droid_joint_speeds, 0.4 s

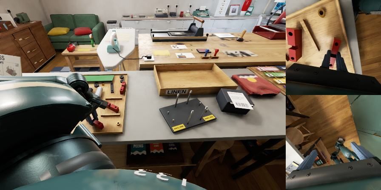R joints 128 83 -103 122 -72 109 -80, 319 -362 1093, -2 0 -100, -85 -53 1, 110. L joints 84 119 -107 135 -105 73 -60, 190 442 873, -1 1 -100, -98 -20 1, 18. Torso joints 394. Base. Head 41 42. Camera 92 55 1329, 56 49 -67, 66 -75 0

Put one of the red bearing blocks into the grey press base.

[-0.01, 0.01, -0.01, 0.01, -0.02, -0.02, 0.00, 0.00, 0.11, 0.08, 0.21, 0.08, 0.18, 0.26, -0.05, 0.90, 0.008, 0.000, 0.000, 0.000, 0.00, 0.00]
